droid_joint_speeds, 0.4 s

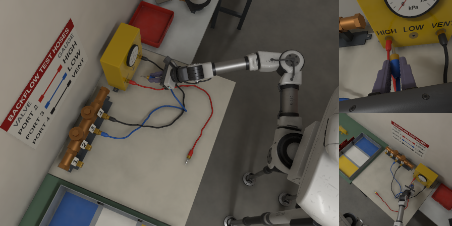R joints 74 104 -98 110 -114 29 42, 860 -113 105, 80 21 -57, 25 -97 -1, 16. Torso joints 620. Camera 527 421 1279, 15 -33 -93, -89 -46 3

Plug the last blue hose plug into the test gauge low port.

[-0.20, -0.19, 0.00, -0.23, -0.41, 0.27, 0.36, 1.00, 0.000]
